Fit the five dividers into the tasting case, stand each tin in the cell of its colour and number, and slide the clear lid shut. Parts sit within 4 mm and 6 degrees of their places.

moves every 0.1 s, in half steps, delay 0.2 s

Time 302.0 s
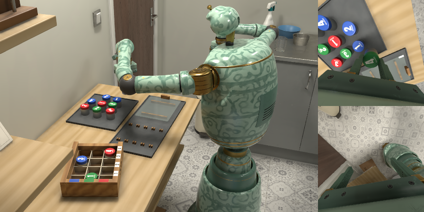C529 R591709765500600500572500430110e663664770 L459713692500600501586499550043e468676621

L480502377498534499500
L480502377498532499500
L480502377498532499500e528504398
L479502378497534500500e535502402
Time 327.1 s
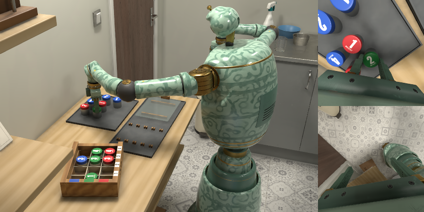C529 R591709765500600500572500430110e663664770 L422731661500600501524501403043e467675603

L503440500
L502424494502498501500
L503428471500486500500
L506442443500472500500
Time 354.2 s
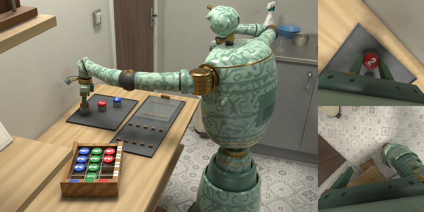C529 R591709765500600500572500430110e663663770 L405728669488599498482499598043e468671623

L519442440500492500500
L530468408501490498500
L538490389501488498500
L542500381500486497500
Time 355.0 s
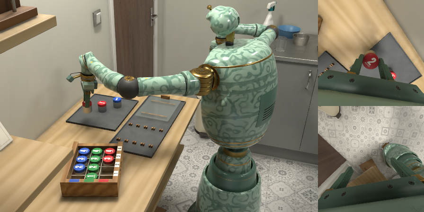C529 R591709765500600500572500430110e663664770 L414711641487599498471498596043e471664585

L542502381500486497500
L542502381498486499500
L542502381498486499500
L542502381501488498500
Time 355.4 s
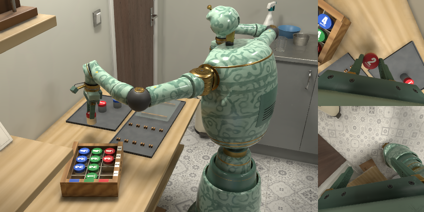C529 R591709765500600500572500430110e663664770 L424711611488599496460499592043e483665563

L542502381501488498500e574512436
L542500381498486499500e573516446
L542500381498486499500e575518453
L542502381498486499500
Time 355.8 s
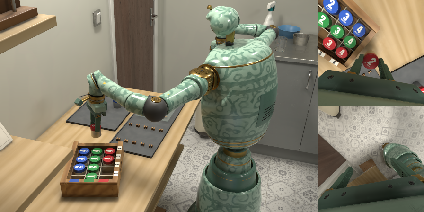C529 R591709765500600500572500430110e663664770 L433712585488599496452498588043e499667547

L540502383500488500500
L539500387500488500500e563512474
L537500396498488499500e551516483
L529502418498490499500
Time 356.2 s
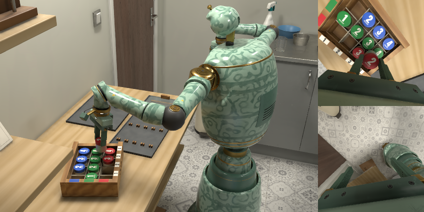C529 R591709765500600500572500430110e663663770 L441712559489599494443498582043e515670538

L519500446500494500500
L509498474
hold
hold
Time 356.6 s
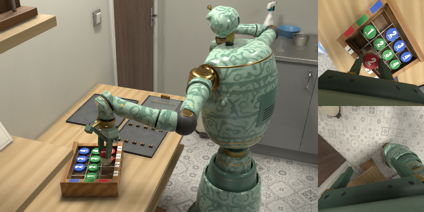C529 R591709765500600500572500430110e663664770 L447712541490599494438499578043e524673535

L500500500
L501502498
L501516498
L502532501
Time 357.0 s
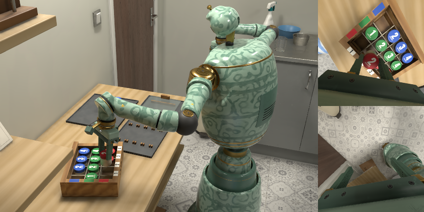C529 R591709765500600500572500430110e663664770 L448712540490599493437499578043e524673535

L502544501e508518499
L502548501e507524501
L502548501e504522501
L500544500
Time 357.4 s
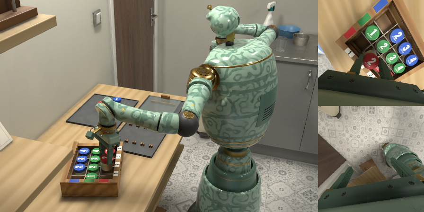C529 R591709765500600500572500430110e663663770 L448719540490599493437499578043e525675535

L500530500
L503516500500498500510
L503506500500498500505
hold
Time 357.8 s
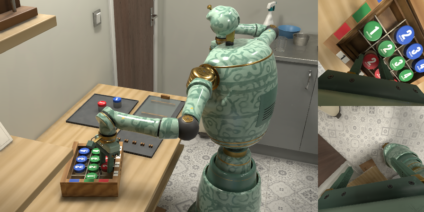C529 R591709765500600500572500430110e663663770 L448728540490599493437499578043e526678536

hold
L500496500
L500484500
L500470500
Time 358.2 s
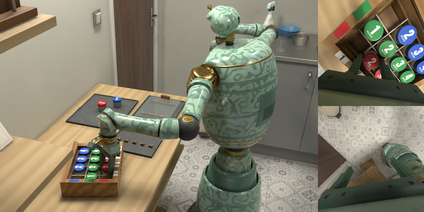C529 R591709765500600500572500430110e663663770 L448729540490599493437499577048e526678536

L500460500e497494500
L499454504500502500505
L495460535
L489472569500502500500
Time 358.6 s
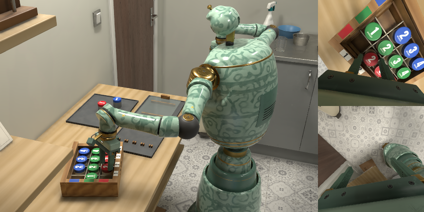C529 R591709765500600500572500430110e663663770 L448723540490599493437499577048e526677535

L483486598501504498500e460484511
L479498616503504497500e450486516
L478504620503506497500e440484523
L480504621503506497500e436484527
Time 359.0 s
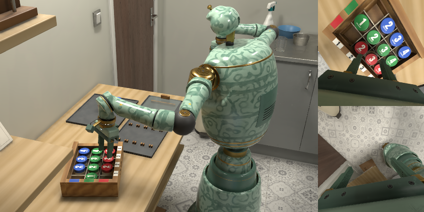C529 R591709765500600500572500430110e663664770 L446717554490599494438499579053e520673537

L480504624503504497500e429486535
L480504624503504497500
L480504621501506498500
L480504621503506500500
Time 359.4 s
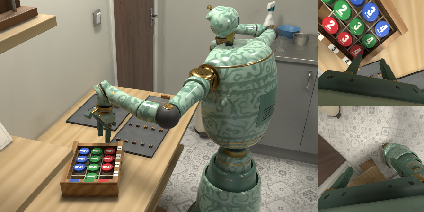C529 R591709765500600500572500430110e663664770 L441718581492600495441499581053e506669543

L480504621504504498500
L480502621503506497500
L480502621503506497500
L479504623503504500500e438488587
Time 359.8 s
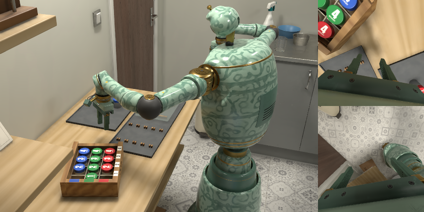C529 R591709765500600500572500430110e663664770 L437719608494600497444499583053e489667556

L480504621503504500500
L480502621503506500500
L480504621503506497500
L478504620503504497500
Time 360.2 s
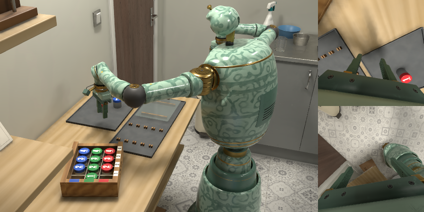C529 R591709765500600500572500430110e663663770 L433720635496600498447499585053e475665575

L480502618503504500500
L480500611503506500500
L485500587
L490502556502502501500
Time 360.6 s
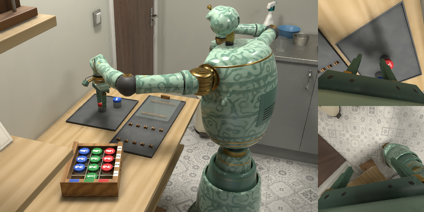C529 R591709765500600500572500430110e663663770 L429722662499600499451500587053e467665600

L494500526
hold
hold
L498498499
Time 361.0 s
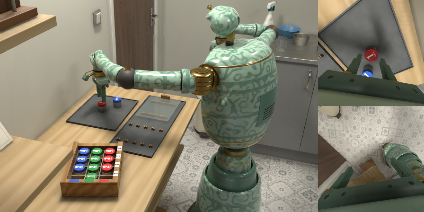C529 R591709765500600500572500430110e663663770 L427722677500600500453500588053e467665615

L498498499
L500506497
L500522497503502500500
L501532498
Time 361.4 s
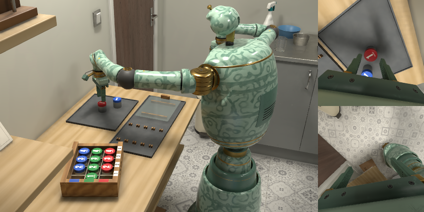C529 R591709765500600500572500430110e663663770 L427722677499600500453499588053e467665615

L501536498500500500500
L500528500
L500516500
L501506498500500500460
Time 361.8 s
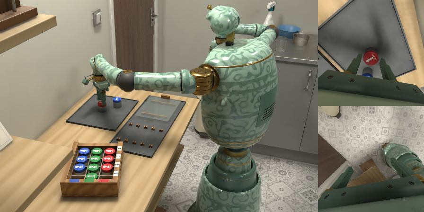C529 R591709765500600500572500430110e663663770 L427729676500600501453499588053e467669615

L501502498500500500460
L500500500500500500460
L500500500500500500490
L500492500500500500490
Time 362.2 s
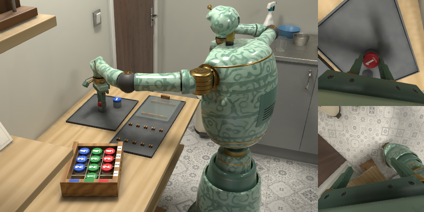C529 R591709765500600500572500430110e663663770 L427731676500600501453499588043e467670615

L500476500500500500490
L501452498
L501428498
L503422484500508500500
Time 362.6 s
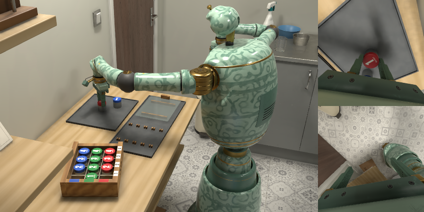C529 R591709765500600500572500430110e663663770 L427729676500600501453499588043e467669615

L508430460500522500500
L512452429501538498500
L515480401500552497500
L518496388498560499500
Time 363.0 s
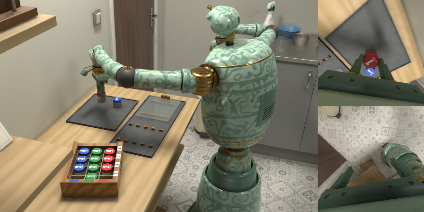C529 R591709765500600500572500430110e663663770 L428713672499600501460498592043e467662610

L518502385498562499500
L518502385497564497500
L518502385497564497500
L519502386500562497500
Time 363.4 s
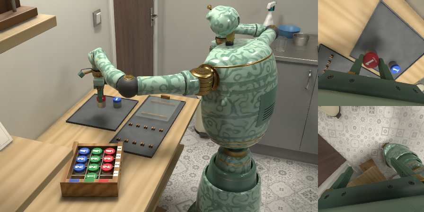C529 R591709765500600500572500430110e663663770 L431711649499600502502498600043e470663588

L521502384500562497500
L519502383498564499500
L518502385498564499500
L518502385498562499500
